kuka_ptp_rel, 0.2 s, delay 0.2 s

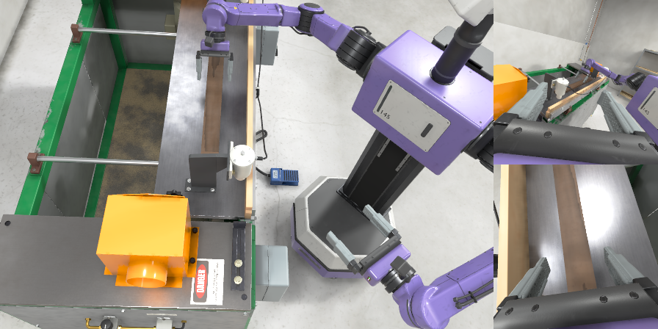R joints 130 125 66 94 66 110 -105, 331 -595 957, 40 40 -83, 71 -70 0, 94. L joints 131 31 32 75 72 -97 108, 560 95 1232, -17 -98 -7, -98 17 9, 94. Torso joints 760. Camera 991 142 2039, -39 -32 -86, -71 70 6

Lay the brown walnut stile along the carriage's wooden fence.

R: PTP_REL {A1 0.15, A2 -0.03, A3 -0.38, A4 -0.10, A5 0.12, A6 -0.20, A7 -0.10}
R: GRIP(87.0)
